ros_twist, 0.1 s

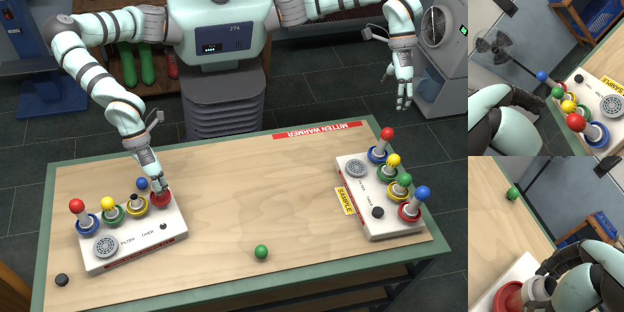R 621 -262 989, -1 1 -100, 96 27 0, 28, tips 13 19 104, 21 59 105, 5 60 105. L 552 361 1112, 0 0 -100, -100 0 0, 81, tips 13 10 103, 18 -89 104, 3 -90 105. Base. Camera 1205 -187 1806, -61 12 -79, 20 98 0

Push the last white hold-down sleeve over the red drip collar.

right_twist: {linear: {x: 0.001, y: -0.001, z: -0.102}, angular: {x: 0.00, y: 0.00, z: 0.00}}
right_gripper: {position: 0.013}
right_thumb: {thumb_x: 0.000, thumb_y: 0.000, thumb_z: 0.000}
right_index: {index_x: 0.000, index_y: 0.000, index_z: 0.000}
right_middle: {middle_x: 0.000, middle_y: 0.000, middle_z: 0.000}
left_twist: {linear: {x: 0.001, y: 0.003, z: -0.002}, angular: {x: 0.00, y: 0.00, z: 0.00}}
left_gripper: {position: 0.081}
left_thumb: {thumb_x: 0.000, thumb_y: 0.000, thumb_z: 0.000}
left_index: {index_x: 0.000, index_y: 0.000, index_z: 0.000}
left_middle: {middle_x: 0.000, middle_y: 0.000, middle_z: 0.000}
cmd_vel: {linear: {x: 0.000, y: 0.000}, angular: {z: 0.00}}
